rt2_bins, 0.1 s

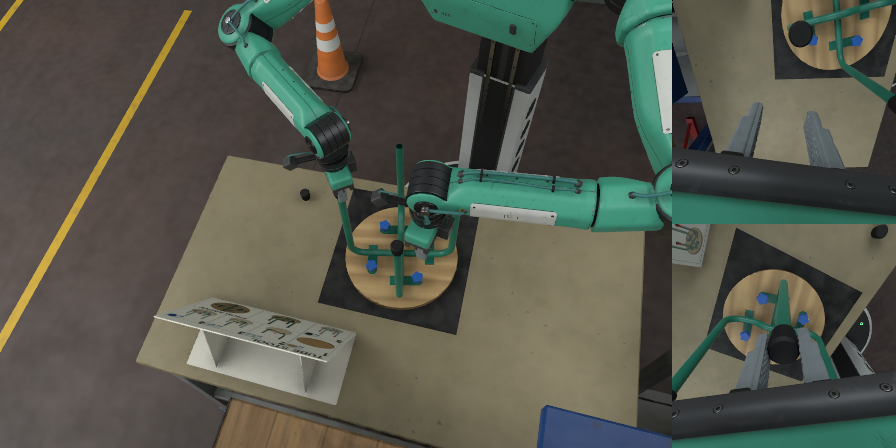R 494 -142 351, 0 1 -100, -61 -79 0, 27. L 549 113 430, -1 0 -100, -100 -10 1, 42. Base. Camera 1001 336 1431, -35 -35 -87, -55 83 -12

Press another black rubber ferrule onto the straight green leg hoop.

0 128 128 128 128 128 128 214 128 128 128 128 128 128 157 128 128 128
